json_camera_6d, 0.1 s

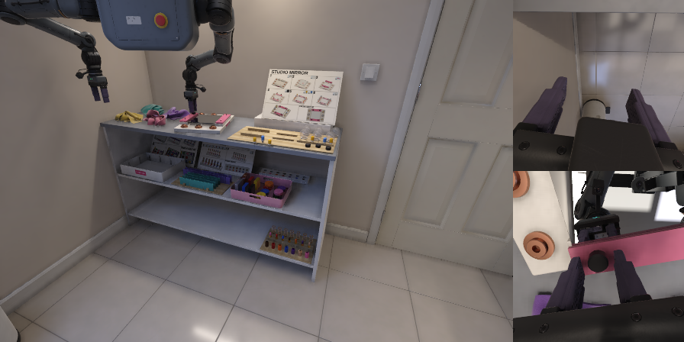R -409 -395 1592, -1 90 43, -14 43 -89, 38. L -854 -394 1357, -1 90 44, 86 24 -46, 76. Base. Camera 1239, 1 -90 -44
{"right": {"position": [-0.409, -0.395, 1.592], "rotation": [0.990, 0.070, -0.122, -0.140, 0.428, -0.893], "gripper": 0.038}, "left": {"position": [-0.854, -0.394, 1.357], "rotation": [0.517, -0.369, 0.773, 0.856, 0.236, -0.460], "gripper": 0.076}, "base": [0.000, 0.000, 0.000]}

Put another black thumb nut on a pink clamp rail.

{"right": {"position": [-0.391, -0.411, 1.571], "rotation": [0.996, 0.051, -0.078, -0.092, 0.434, -0.896], "gripper": 0.038}, "left": {"position": [-0.853, -0.395, 1.358], "rotation": [0.517, -0.369, 0.772, 0.856, 0.236, -0.460], "gripper": 0.076}, "base": [0.000, 0.000, 0.000]}
